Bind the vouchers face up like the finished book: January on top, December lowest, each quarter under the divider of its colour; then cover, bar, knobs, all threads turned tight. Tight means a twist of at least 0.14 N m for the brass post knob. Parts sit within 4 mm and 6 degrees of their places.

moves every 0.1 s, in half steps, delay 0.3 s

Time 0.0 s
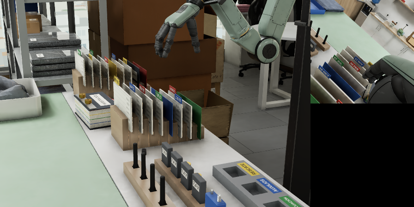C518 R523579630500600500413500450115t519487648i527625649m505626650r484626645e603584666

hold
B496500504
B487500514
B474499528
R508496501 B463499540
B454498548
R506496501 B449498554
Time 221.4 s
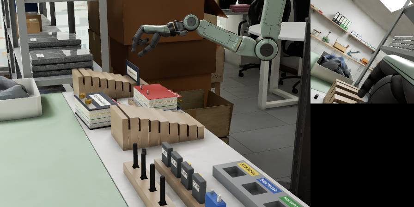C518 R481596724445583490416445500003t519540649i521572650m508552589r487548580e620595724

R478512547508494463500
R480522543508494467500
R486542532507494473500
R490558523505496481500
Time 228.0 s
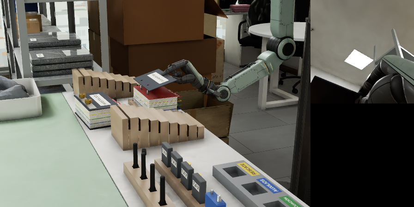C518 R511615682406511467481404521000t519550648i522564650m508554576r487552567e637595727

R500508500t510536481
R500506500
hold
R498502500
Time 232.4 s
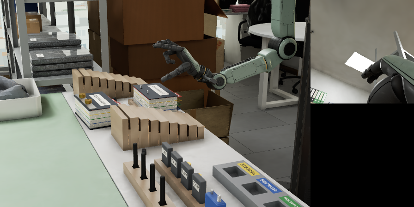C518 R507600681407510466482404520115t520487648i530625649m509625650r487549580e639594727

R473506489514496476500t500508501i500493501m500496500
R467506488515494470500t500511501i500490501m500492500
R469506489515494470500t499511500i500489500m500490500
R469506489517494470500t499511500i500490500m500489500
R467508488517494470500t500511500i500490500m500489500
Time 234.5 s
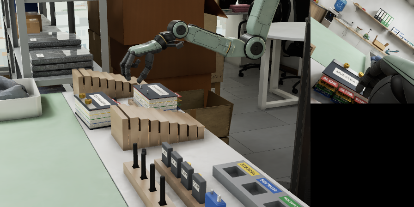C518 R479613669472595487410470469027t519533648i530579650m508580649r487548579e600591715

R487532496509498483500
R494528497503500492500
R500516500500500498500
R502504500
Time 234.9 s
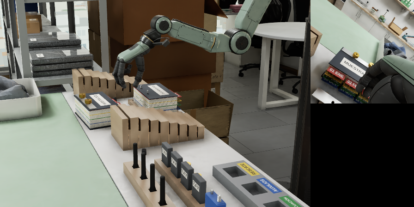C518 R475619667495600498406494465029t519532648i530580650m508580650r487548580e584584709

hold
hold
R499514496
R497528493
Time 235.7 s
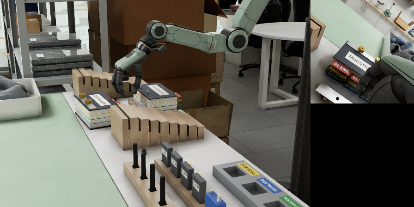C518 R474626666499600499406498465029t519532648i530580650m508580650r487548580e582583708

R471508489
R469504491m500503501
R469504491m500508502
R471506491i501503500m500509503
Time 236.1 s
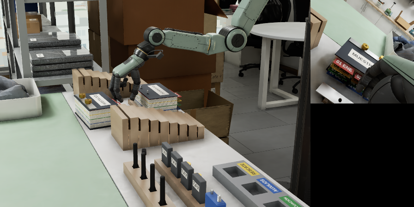C518 R471631664499600499406498465027t519532648i530580650m508577649r487548580e580581707

R479506492i501507501m500513504
Ri501506500m500512504
Ri501505501m501512504
Ri501504501m501512504
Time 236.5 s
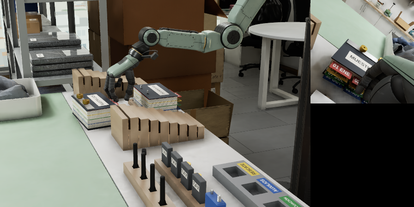C518 R466631662498600499406498465024t519532648i530576649m508574647r487548580e574578705

Ri501503501
Rm501510503
Ri500501500
R498508500
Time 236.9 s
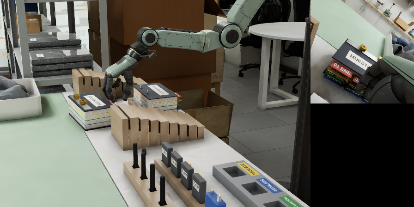C518 R465630662498600499406497465029t519532648i531581650m508579649r487548580e574577705

R509510508i499498500
R521514518
R531526523
R532538526i500499500m499499500
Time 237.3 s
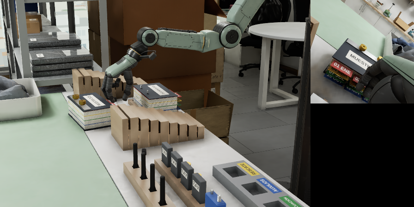C518 R465630662497600499406497465031t519532648i531583650m508581650r487548580e574577705

R519538517m499495498
R509540508m499492498
R502534500
R500526500m500496499
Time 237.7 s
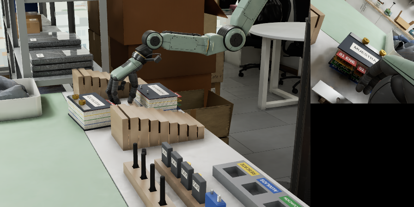C518 R470635666498600499406498465034t519532648i531581650m509589652r487548580e580581708

R500514500
hold
hold
Ri500497500m500499500
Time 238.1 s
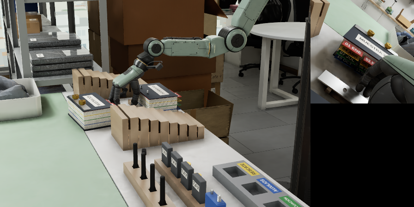C518 R471643667499600499406498465030t519532648i531580650m508581650r487548580e581582708

Rt500504500i500494500m500495500
Ri500494500
Rt500504500i500498499m500495500
Rt500501500i500498499m500499500
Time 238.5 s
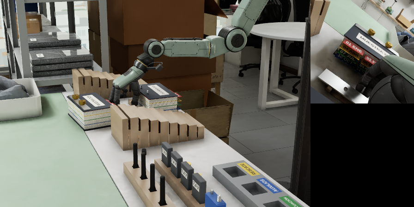C518 R471643667498600499406498465029t519532648i531580650m508580650r487548580e581582708

Rt500505499i499496499m500498499r500500498
Rt501509498i499494499m500497498r500500496
Rt501511497m500496498
Rr500500496
R500486502i499494498m500495498r500500497
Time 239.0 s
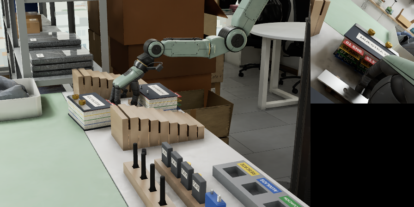C518 R471643667498600499406498465023t519534649i531576650m508576650r487548580e581582708

R500470500r500500497
R500452500r500500497
R500436500
R500426500r500501497
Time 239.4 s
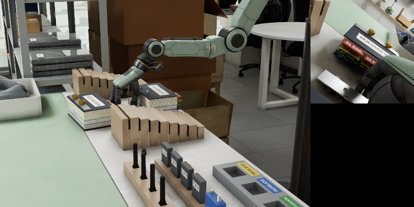C518 R471642667499600499406498465022t519535648i531575650m508576650r487548575e581582709

R502424500
R515434505m499496499r500501497
R533450512
R544472516i500494499r500501498
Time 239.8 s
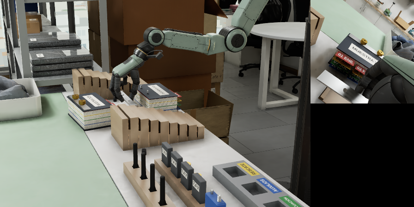C518 R471629667498600499406498465022t519534648i530575650m509575649r487549572e581582708

R546492516
R540502515
R531502511m500495498r500502499
R517500505
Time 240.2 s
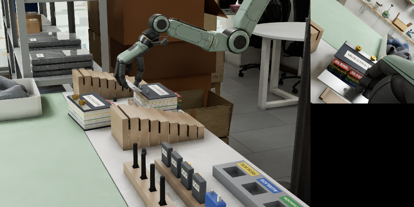C518 R477618669498600499406498465022t519535648i531575650m508576650r487550569e585584710

hold
hold
hold
R510502504500502498500
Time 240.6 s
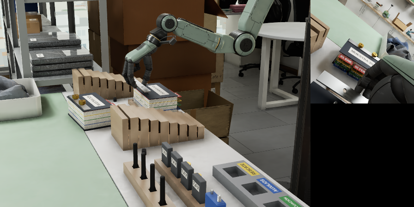C518 R484619672498600499406498465021t519535648i531575650m508576650r487552567e591587712

R521506508498502498500
R525506508496502497500
R521506510
R511508506498502498500
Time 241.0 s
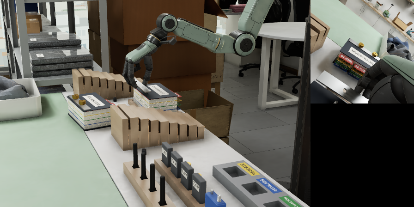C518 R485619672499600499406499465021t519535648i531575650m508576650r487552567e591587712

R504510501
R500510500
R500510500
R500508500
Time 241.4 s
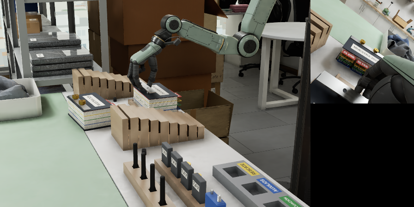C518 R489621674500600497406499467021t519535648i531575650m508576650r487552567e595589713

R502508500
hold
R500502500
hold
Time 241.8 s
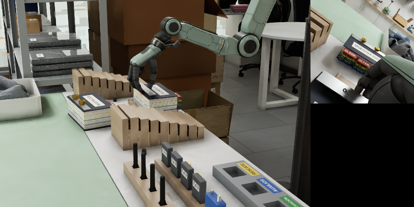C518 R489623674501600497406500467021t519535648i531575650m508576650r487552567e595589713

hold
Rt501508499i499495499m500497499
Rt500503500i500498500m500499500
Rt500499500i500501500m500501500
hold
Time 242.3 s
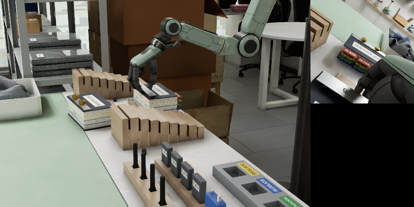C518 R489623674501600497406500467021t519534648i531575650m508575650r487552567e595589714

Ri500501499m500501499
Rt500498500
Rt500496500i500503500m500503500
Rt500491500i500508500m500507500r500498503
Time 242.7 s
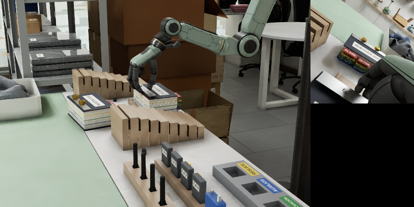C518 R489623674501600497406500467023t519534648i531576651m508577650r487552567e595589713

Rt500486500i499511500m500510500r500497507
Rt500485500i499510499r500497508
Rt500488500i500505500m500505500r500498508
Rt500492500i500502500r500499506
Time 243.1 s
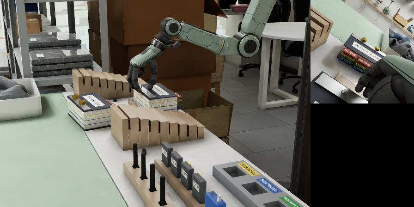C518 R489623674501600497406500467033t519530648i531581650m508582649r487551569e595589714

hold
Rt500499501
R500498500t501501501
R500482500t501502501
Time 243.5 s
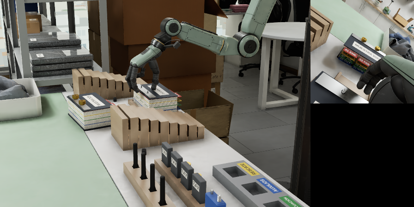C518 R489624674501600497406500467053t519516648i531589650m508588649r487548578e595589714

R502464498t500503500
R508444489500496500500t500505500
R516430478502490500500t500506500
R528426464502482500500t500505500
R543430450502476500500
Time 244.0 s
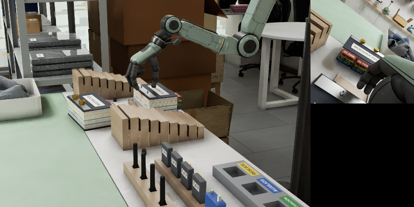C518 R489620674501600497406500467052t520517649i531589650m508588649r487548579e595589713

R548436445502474500500
R546444445502474498500
R543454450500476498500
R538462458500478500500
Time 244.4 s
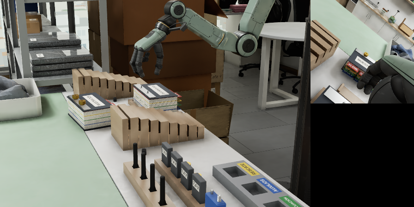C518 R497603665500600499412499453046t520523649i531589650m508588649r487548579e592587709

R530468465500482500500
R523474471500486498500
R513486486500492498500
hold
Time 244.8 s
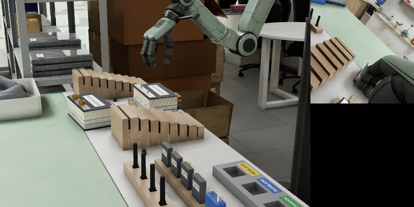C518 R505594656499600500420499440046t520523649i531589650m508588649r487548579e591586707

hold
R500500500
hold
B499500505
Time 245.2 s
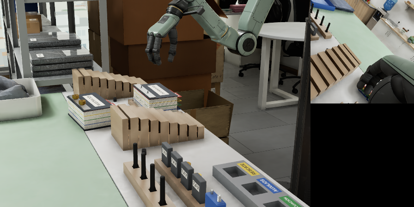C518 R509590652500600500424500435046t520523649i531589650m508588649r487548579e590586705

B496500513
B493500522
B491500530
R505498497 B488500538
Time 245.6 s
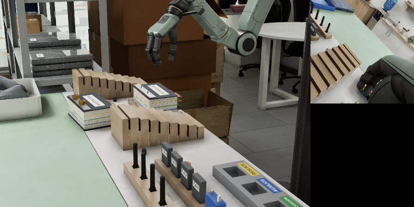C518 R509590652500600500424500435046t520523649i531589650m508588649r487548579e590586705

B486499545
B484499551
B483499556
R502500500 B482499559
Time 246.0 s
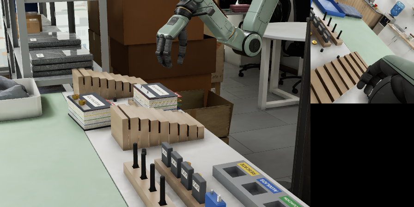C518 R520590639500600500430500428046t520523649i531589650m508588649r487548579e595586699

B481499562
R500500500 B480499564
B480499565
B480499564
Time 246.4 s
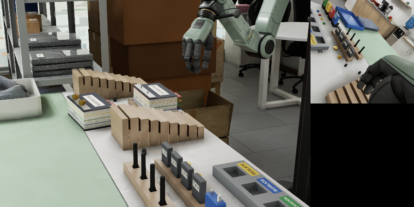C518 R543590618500600500443500418046t520523649i531589650m508588649r487548579e607586690

B481499561
B482499558
B484499553
B485499547
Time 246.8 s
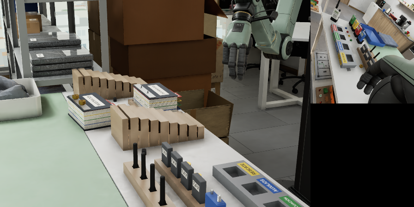C518 R574590598500600500461500408046t520523649i531589650m508588649r487548579e623586682

B487499541
B490499533
R498500502 B493499525
B495500516
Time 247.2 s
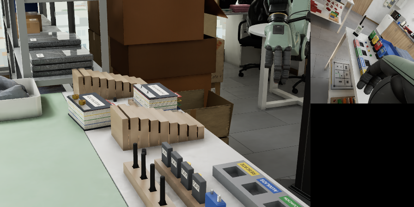C518 R603590587500600500477500403046t520523649i531589650m508588649r487548579e637586678

R496500501 B497500508
B502500506
B510500512
B519500524
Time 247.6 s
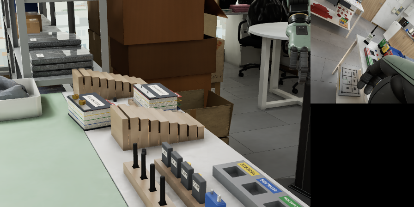C518 R618590584500600500485500401046t520523649i531589650m508588649r487548579e644586677

R497504495 B527500535
B534501545
R501502496 B540502553
B545502558
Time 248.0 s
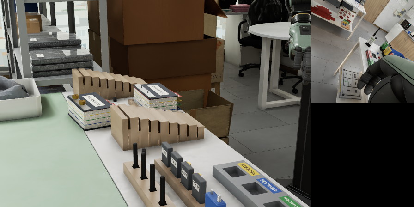C518 R620590580500600500488500401046t520523649i531589650m508588649r487548579e643586673

B548502560
B549503563
B548503563
R502500500 B546503558
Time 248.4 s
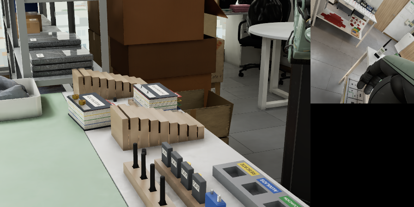C518 R629590562500600500504500400046t520523649i531589650m508588649r487548579e638586658

B542502553
B537502546
B531502539
B523501529
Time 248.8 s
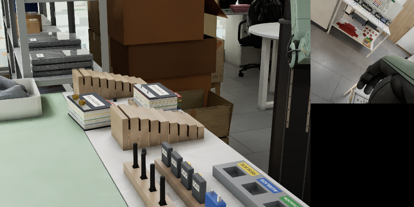C518 R644590542500600500522500403046t520523649i531589650m508588649r487548579e634586639

R500498502 B514501516
R497498504 B505501506
hold
hold
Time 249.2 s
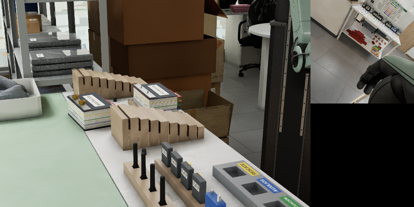C518 R655591531500600500534500406046t520523649i531589650m508588649r487548579e634586626

hold
hold
R482504499 B500500500
R461506503502500500500
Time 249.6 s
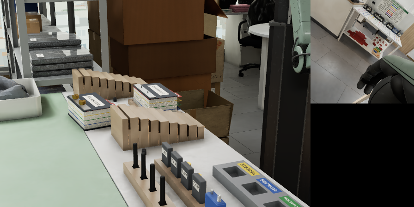C518 R656590531500600500535500406046t520523649i531589650m508588649r487548579e634586625

R438510508504500501500
R419514509
R408518507504500501500
R401520508
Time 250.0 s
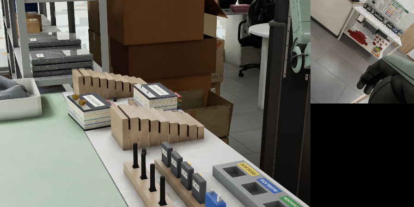C518 R652591531500600501535501406046t520523649i531589650m508588649r487548579e632586625

R397520509504500501500
R399518511
R399518511502500502500
R399520511502500502500
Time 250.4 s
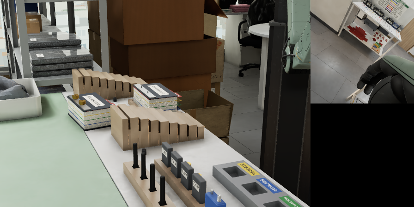C518 R632595532500600503535503407046t520523649i531589650m508588649r487548579e625586627

R399520511
R397518511
R397520511
R399522511502500500500
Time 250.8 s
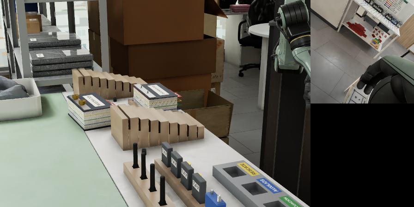C518 R610599535499600505536505407046t520523649i531589650m508588649r487548579e617586628

R401522512
R399520511
R400522514498502502500
R400524514
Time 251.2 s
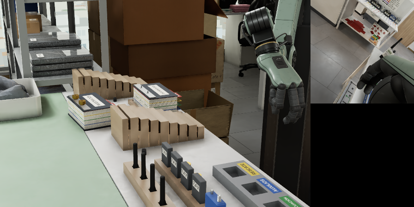C518 R587604537500600506536505407046t520523649i531589650m508588649r487548579e608584627

R402526514498500500500
R400526514498500500500
R402530514496502501500
R404536514
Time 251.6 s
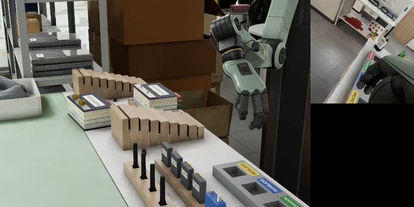C518 R564609539500600505535505407046t520523649i531589650m508588649r487548579e598581626

R408542517496502501500
R414544514496502501500
R429550512
R446556509498502502500
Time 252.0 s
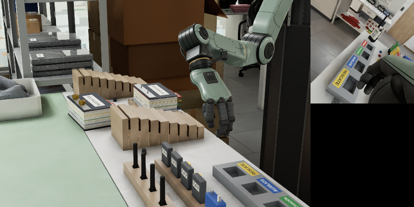C518 R540617542501600503535502406046t520523649i531589650m508588649r487548579e584574626

R469556505
R487550502
R498540502
R500530500
